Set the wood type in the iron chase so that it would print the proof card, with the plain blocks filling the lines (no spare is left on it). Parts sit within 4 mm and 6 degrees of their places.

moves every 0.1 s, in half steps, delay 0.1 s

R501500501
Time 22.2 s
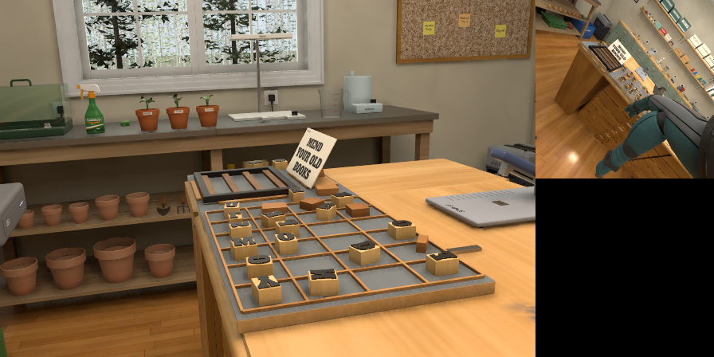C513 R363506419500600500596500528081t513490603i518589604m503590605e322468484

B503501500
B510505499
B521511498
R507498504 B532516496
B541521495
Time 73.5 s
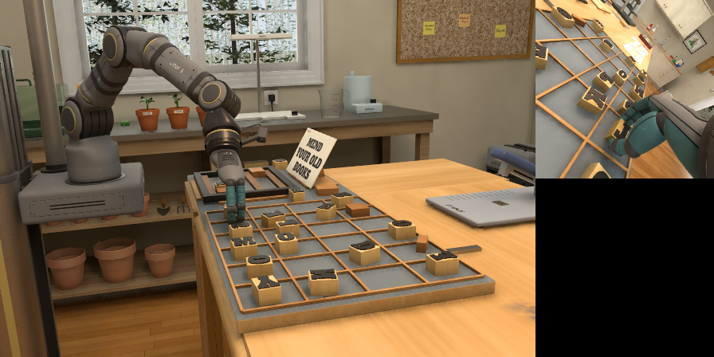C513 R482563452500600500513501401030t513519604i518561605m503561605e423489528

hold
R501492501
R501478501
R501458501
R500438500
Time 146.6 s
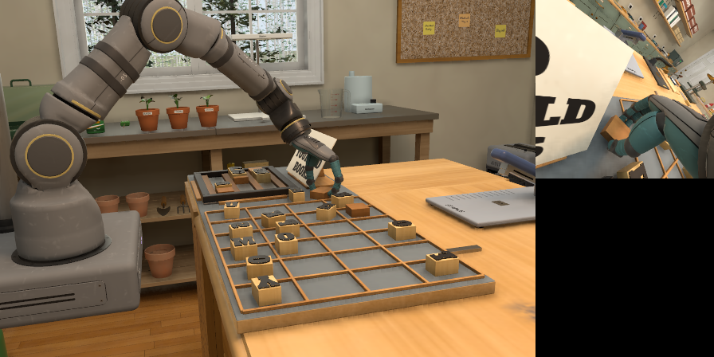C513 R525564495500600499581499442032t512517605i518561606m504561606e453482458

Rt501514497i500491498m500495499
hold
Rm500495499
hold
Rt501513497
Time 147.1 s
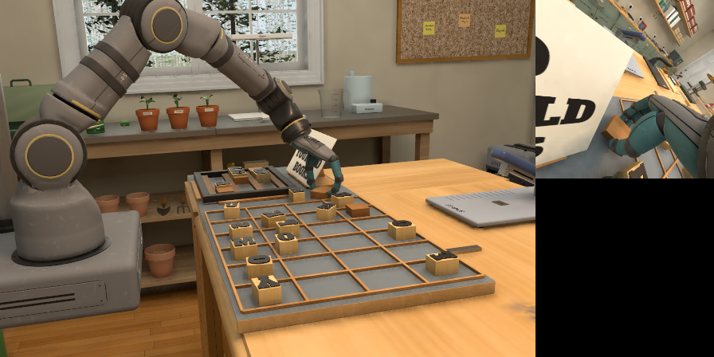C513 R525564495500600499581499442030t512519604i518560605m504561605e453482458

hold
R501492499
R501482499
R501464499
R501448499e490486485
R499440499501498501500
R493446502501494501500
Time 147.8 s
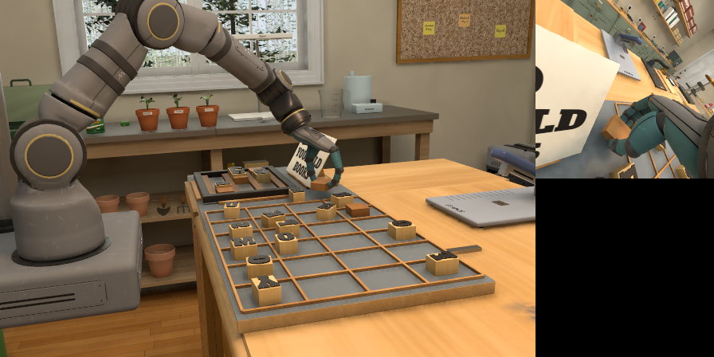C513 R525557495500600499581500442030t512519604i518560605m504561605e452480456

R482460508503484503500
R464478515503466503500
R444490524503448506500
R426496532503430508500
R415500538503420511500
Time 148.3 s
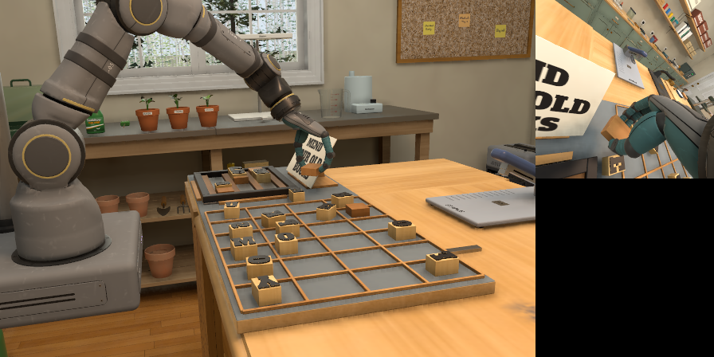C513 R517552499497600501594503465030t512519604i518560605m504561605e444473451

R409504541503414514500
R418508538502420513500
R432514532502434510500
R454516523502452507500
R472514512500472506500
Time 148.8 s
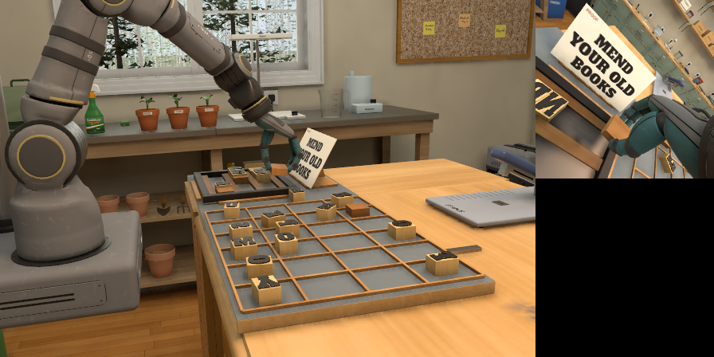C513 R501554506490599498598510517030t512519604i518560605m504561605e436468446

R487510505
hold
R500502500
hold
hold
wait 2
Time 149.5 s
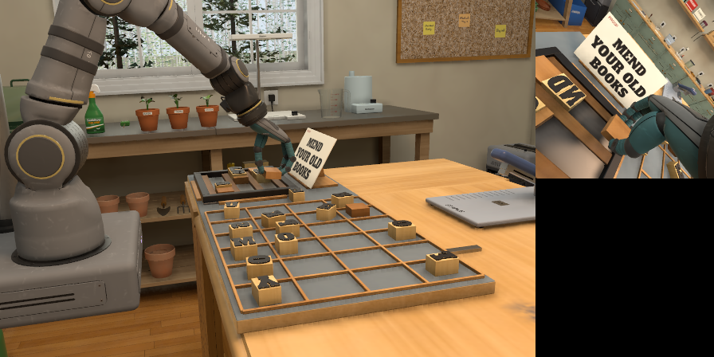C513 R499555507488599497597512522030t512519604i518560605m504561605e436468446

hold
R499506499
R499514499497500500500
R499524499
R500528497
R501526499
R501522499
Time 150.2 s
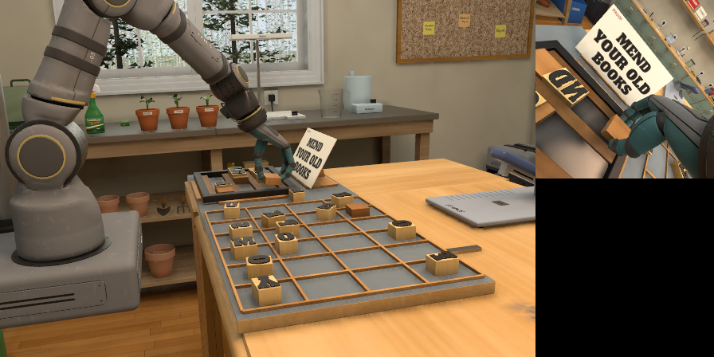C513 R498560507488599496597512522030t512519604i518560605m504561605e438469447

R503514500
R504508498501500499500
R503504497501500493500
R500504494502500486500
R497504494504500481500
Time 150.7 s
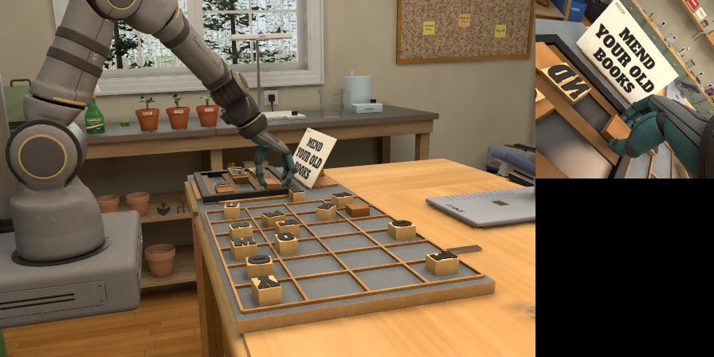C513 R499562507491600497597509522030t512519604i518560605m504561605e438469448

R496502493505500480500
hold
hold
hold
hold
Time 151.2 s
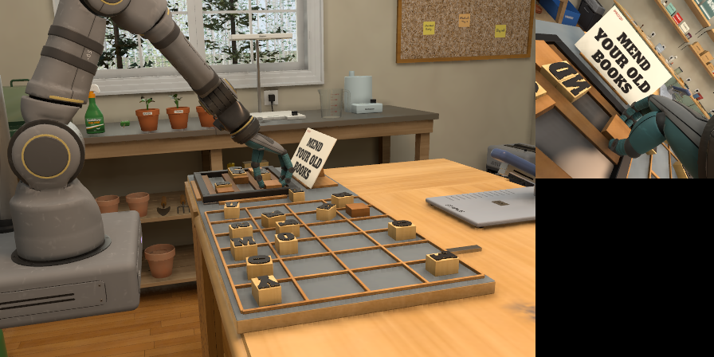C513 R499562506500600499598500522030t512519604i518560605m504561605e435468448

Rt501510498i499494499m500496499
Rt500503500i500498500m500499500
Rt500499500i500501500m500501500
Rt500499500i500501500m500501500
Rt500498500i500502500m500502500
Rt500498500i500502500m500503500
Rm500502500
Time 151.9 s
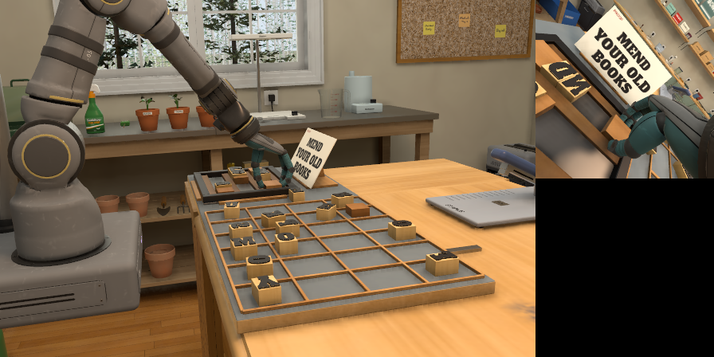C513 R499562506500600499598500522033t512517604i518562605m504562605e435468448

Rt500498500
hold
Ri500501500
R500498500
R500490500
R499476499
R501460496
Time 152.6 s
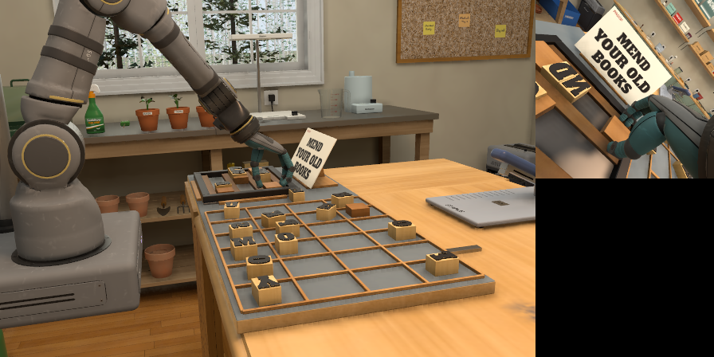C513 R498562506500600499598500522038t512514604i518564605m504564605e435468448

R501448487500502500500
R502450466500512500500
R500458439500522500500
R499474402500536500500
R499486373500546500500
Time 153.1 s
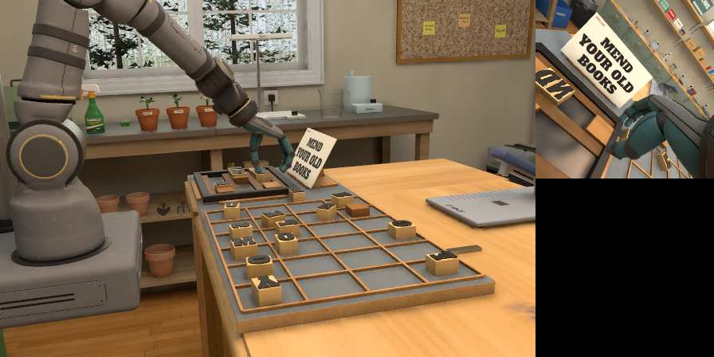C513 R498553500500600499599500515038t512514604i518564605m504564605e428466445

R497496352500552500500
R498500342500556500500
R497500337500558500500
R497500337500560500500
R497500337499558501500
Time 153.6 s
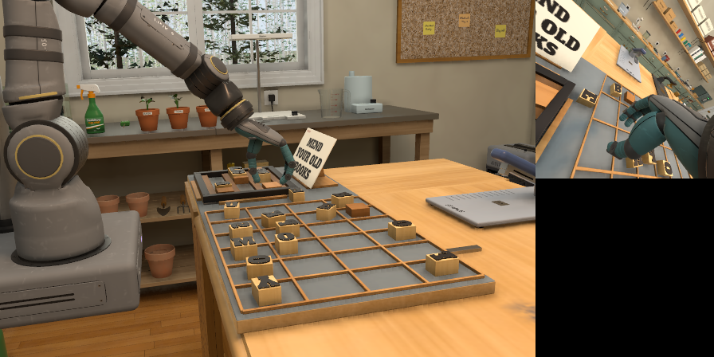C513 R498552470500600500597500477038t512514604i518564605m504564605e415464440

R497500337499558501500
R497500337499558501500
R497500337500560500500
R497500337500560500500
R498500339500558500500
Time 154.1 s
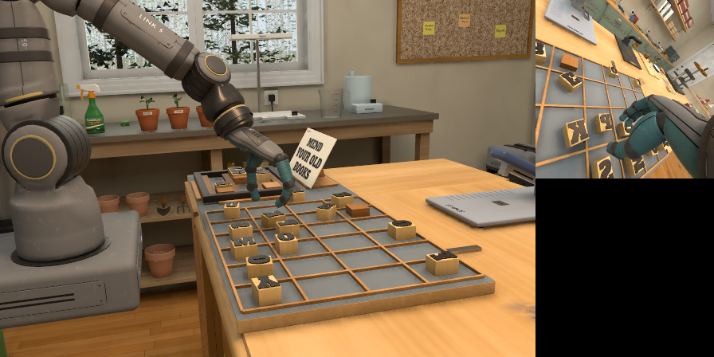C513 R497552436500600501579500439038t512514604i518564605m504564605e409464438

R498500339497558500500
R498500339497558500500
R498506339497558500500
R498512347500554500500
R498522368500546500500
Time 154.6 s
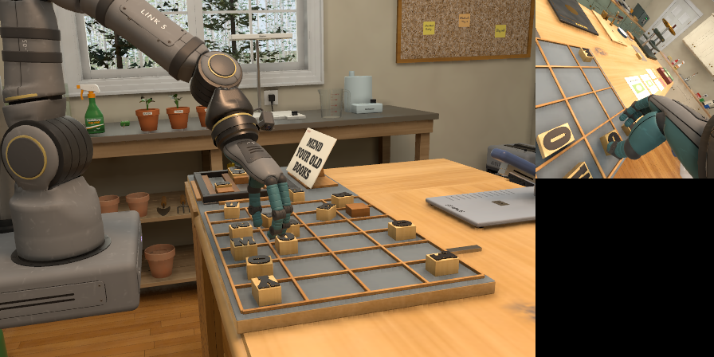C513 R496552403500600501548501412038t512514604i518564605m504564605e415464437

R500530395497536500500
R499530434497524500500
R503524465
R501514487
R501506496
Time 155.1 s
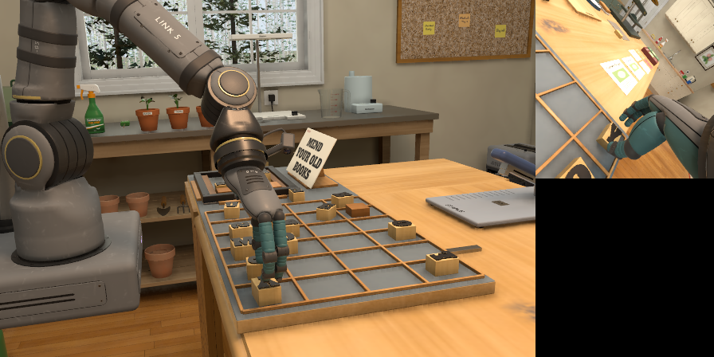C513 R496558386500600500528500404038t512514604i518564605m504564605e426465432

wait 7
R501500501
hold
hold
R501510501500502500500t500498500i500502500m500502500
R500520503
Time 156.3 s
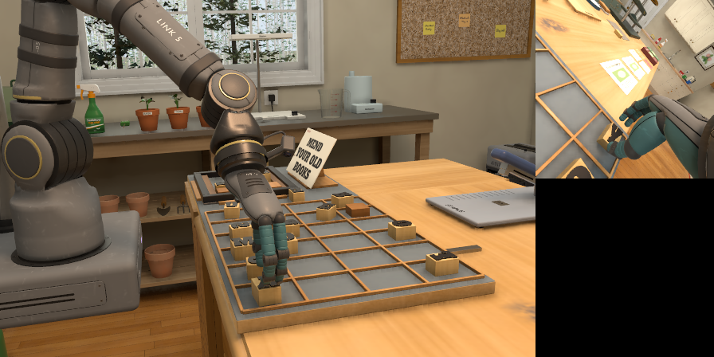C513 R496558386500600500528500404038t512514605i518565605m504565605e427465432

R500530503
R501528501
R500520500
hold
hold
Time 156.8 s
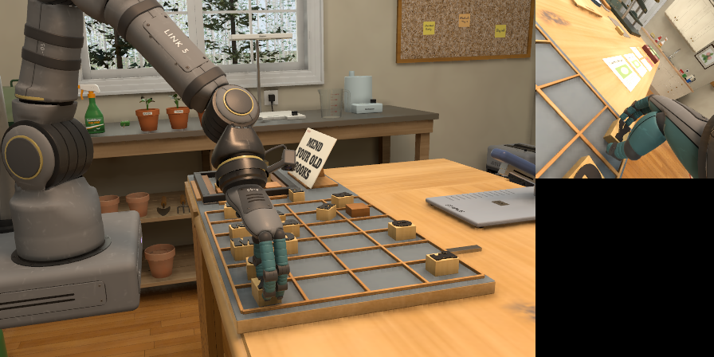C513 R496563386500600500528500404041t512513604i518566605m504566605e430466431

hold
R503500500t501503500i500497500m500497500
Rt501506500i500495500m500495500
Rm500495500
Rt500505500i500495500m500495500
R500500500t500501500i499499500m500499500
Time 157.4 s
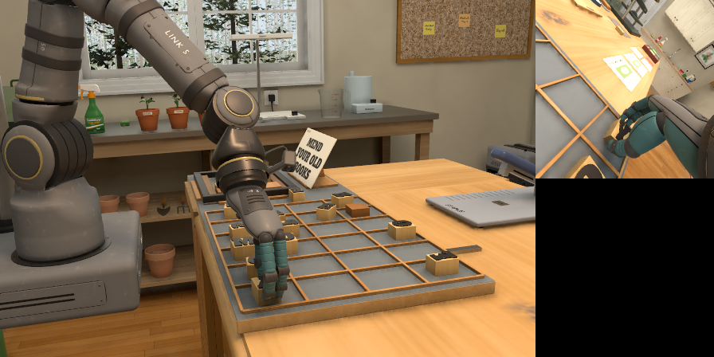C513 R496563386500600500528500404032t513517605i518561605m504561606e430466431

Rt500506499i499497499m500498499
Rt501512498i499494499m500497499
Rt501514497i500492499m500496499
Rt501514497i500491499m500495499
Rm500494498
Ri500490498
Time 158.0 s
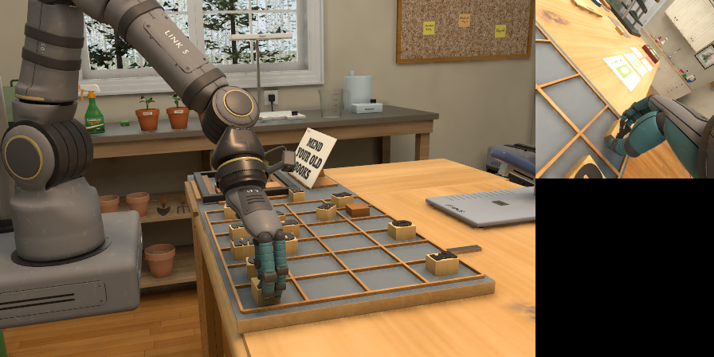C513 R496563386500600500528500404030t513519604i518561605m504561605e430466431

hold
R501498499
R501486499
R501470499
R501448501
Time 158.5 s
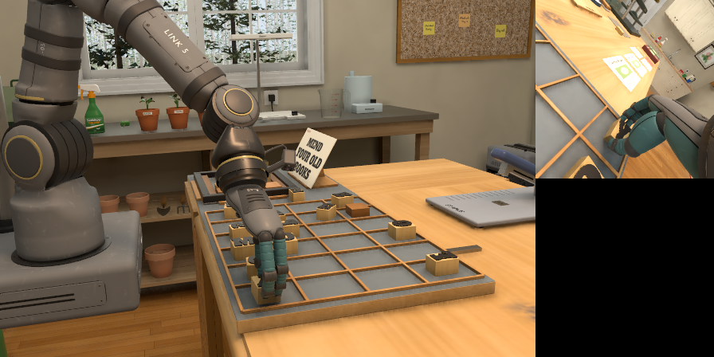C513 R496561386500600500528500404029t513519605i518560605m504561605e429466431

R501434501
R502434507501498501500
R500444517501494501500
R498466542501484501500
R495482572501474501500
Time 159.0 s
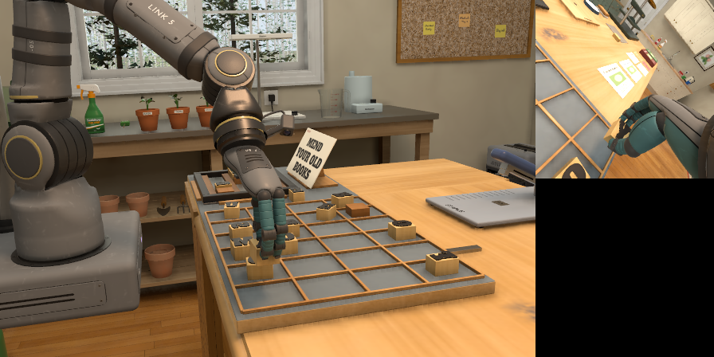C513 R496550389500600501531501405029t513519605i518560605m504561605e421464434

R492494605503462503500
R491498629503452503500
R491500643506446503500
R492502649506444503500
R490500650506444503500e448506514
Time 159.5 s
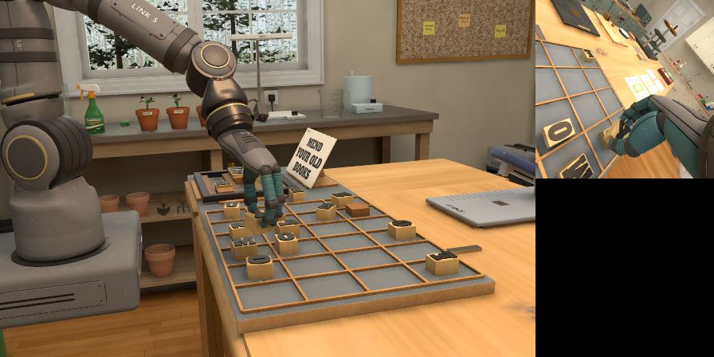C513 R494549414498600502559503420029t513519605i518560605m504561605e409464438

R490502650504442504500
R490500650504442504500
R492500652504442504500
R492500652504444504500
R492500652504444504500
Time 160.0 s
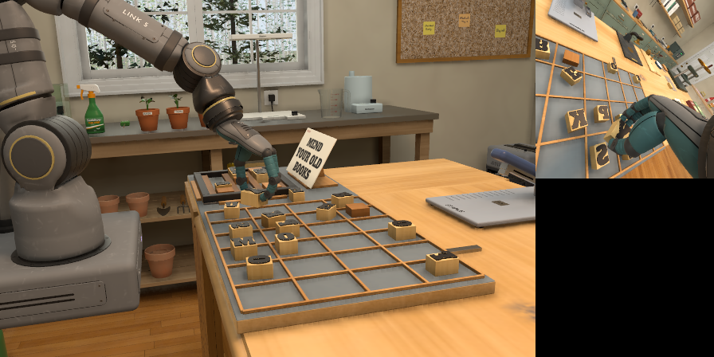C513 R491549445495600502586506450029t513519605i518560605m504561605e402465439

R490500653503442506500t500514497m500495499
R492500654503442506500
R492500654503442506500
R493502653503444506500
R493506650503444506500
